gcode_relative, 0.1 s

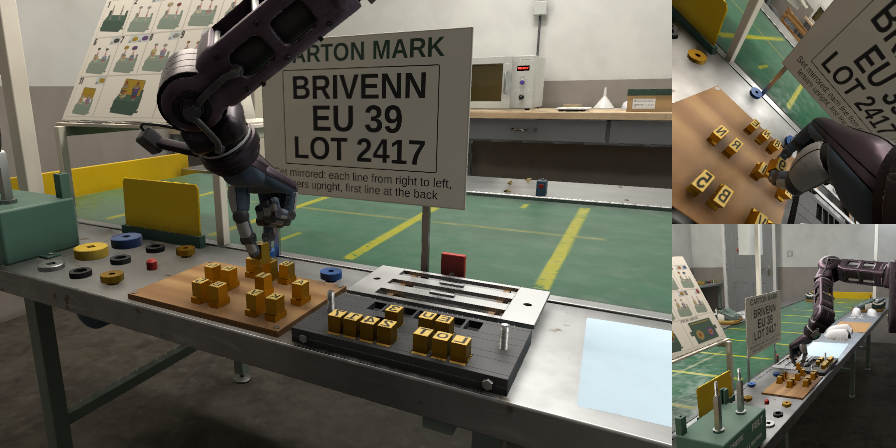R 434 7 65, -2 -5 -100, 100 -1 -2, 5, tips 13 26 104, 13 51 106, 6 37 56, -8 34 50, -18 33 45. Base. Camera -54 -371 242, 84 48 -24, 49 -87 -1

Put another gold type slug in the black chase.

G91 G1 X-2.2 Y-22.9 Z0.3 A-2.0 B0.9 C0.0 S0.0
